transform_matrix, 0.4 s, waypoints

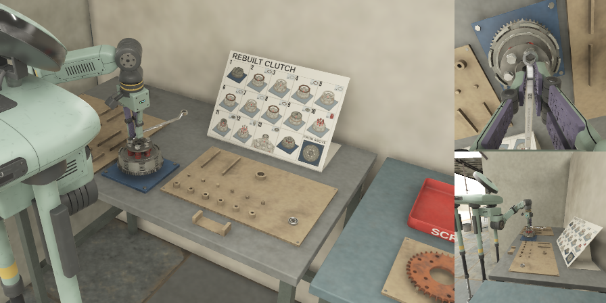R 549 101 133, 8 6 -100, 15 99 7, 10. Base. Camera -301 -855 856, 68 50 -53, 61 -79 3
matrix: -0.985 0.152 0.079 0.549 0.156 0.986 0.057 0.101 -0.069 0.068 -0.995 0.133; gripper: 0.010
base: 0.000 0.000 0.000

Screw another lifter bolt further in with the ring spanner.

matrix: -0.751 -0.660 0.012 0.555 -0.656 0.748 0.100 0.117 -0.075 0.067 -0.995 0.133; gripper: 0.000
